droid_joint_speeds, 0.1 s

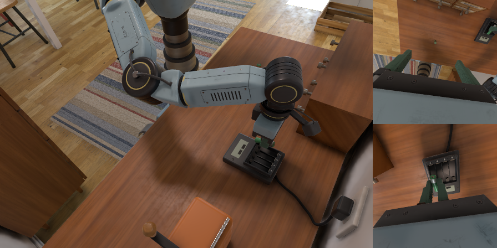R joints 60 39 -48 74 -118 103 23, 537 -335 79, -1 0 -100, 0 -100 0, 13. L joints 116 6 -90 77 115 -98 73, 421 -32 340, 0 0 -100, 0 -100 0, 110. Torso joints 202. Camera 620 -714 640, -41 45 -79, 82 56 -11

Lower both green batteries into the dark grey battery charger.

[-0.03, -0.02, -0.02, -0.05, -0.02, -0.06, -0.02, 0.91, 0.00, -0.01, 0.00, 0.00, 0.00, 0.00, 0.00, 0.00, 0.000]
